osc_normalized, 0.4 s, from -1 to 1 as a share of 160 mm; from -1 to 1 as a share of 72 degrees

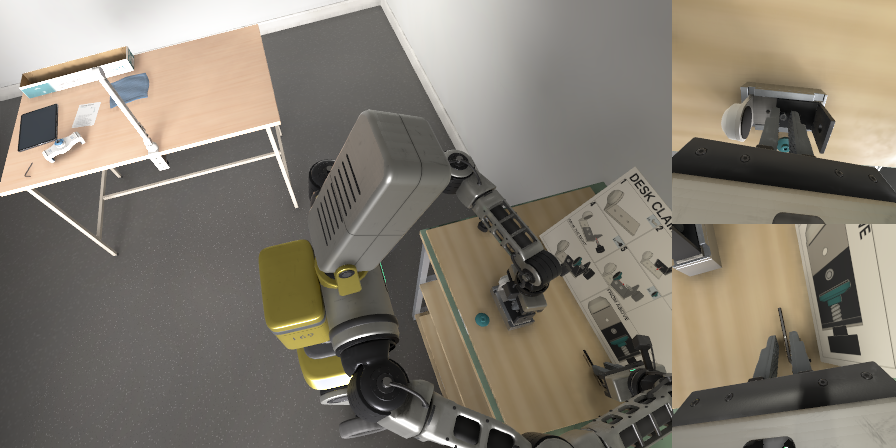R 572 -246 62, -2 42 -91, 100 4 0, 17. L 448 -49 62, 0 0 -100, -9 -100 0, 14. Base. Camera 42 -331 1106, 0 52 -86, 97 -20 -11

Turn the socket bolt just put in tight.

[0.000, 0.000, 0.000, 0.000, 0.000, 0.000, 0.69, 0.004, 0.001, -0.002, -0.001, 0.000, 0.666, 0.75, 0.000, 0.000, 0.000]
